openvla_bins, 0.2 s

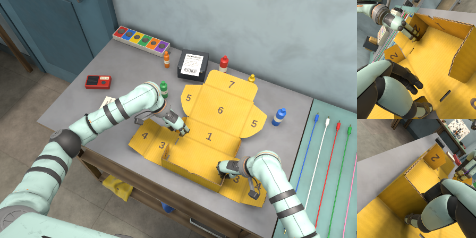R 159 197 901, 0 51 86, -90 -38 23, 0, tips 13 32 104, 19 41 105, 2 43 105. L -7 45 949, 6 42 91, -89 -38 24, 26, tips 13 -20 105, 18 -58 105, 3 -59 105. Base. Camera 903, -1 -51 -86

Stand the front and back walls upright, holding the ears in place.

128 128 128 128 128 128 0 128 128 128 128 128 128 128 128 128 132 120 134 121 126 130 83 128 128 128 128 128 128 128 128 128 128 128 128
